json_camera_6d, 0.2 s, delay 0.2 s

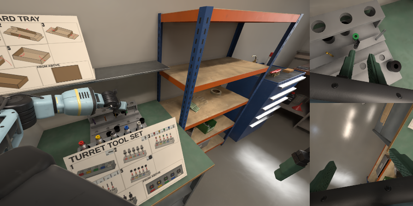R 361 194 246, -1 81 59, -87 -30 40, 110. L -218 47 763, 9 31 95, 99 7 -12, 26. Base. Camera 604, 0 -81 -58
{"right": {"position": [0.361, 0.194, 0.246], "rotation": [-0.496, 0.504, -0.706, -0.868, -0.298, 0.398], "gripper": 0.110}, "left": {"position": [-0.218, 0.047, 0.763], "rotation": [0.106, -0.949, 0.297, 0.990, 0.074, -0.117], "gripper": 0.026}, "base": [0.000, 0.000, 0.000]}

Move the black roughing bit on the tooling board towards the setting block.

{"right": {"position": [0.361, 0.194, 0.246], "rotation": [-0.497, 0.503, -0.707, -0.868, -0.298, 0.397], "gripper": 0.110}, "left": {"position": [-0.227, 0.050, 0.787], "rotation": [0.052, -0.949, 0.312, 0.997, 0.034, -0.063], "gripper": 0.026}, "base": [0.000, 0.000, 0.000]}
